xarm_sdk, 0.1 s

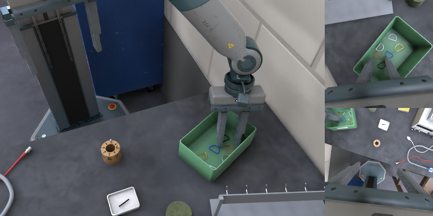R 519 -64 1206, 0 0 -100, 0 -100 0, 128. L 735 256 925, 20 -10 -97, -47 -88 0, 38. Camera 1041 -147 1623, -55 34 -77, 51 86 1
right.set_servo_cartesian([518.9, -64.1, 1205.7, -180.0, 0.1, -0.1])
right.set_gripper_position(850)
left.set_servo_cartesian([735.4, 256.2, 925.2, -179.9, -13.0, -28.3])
left.set_gripper_position(249)

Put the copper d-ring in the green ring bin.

right.set_servo_cartesian([518.8, -64.1, 1205.8, -180.0, 0.0, -0.1])
left.set_servo_cartesian([735.8, 256.1, 965.7, -179.9, -12.9, -28.3])
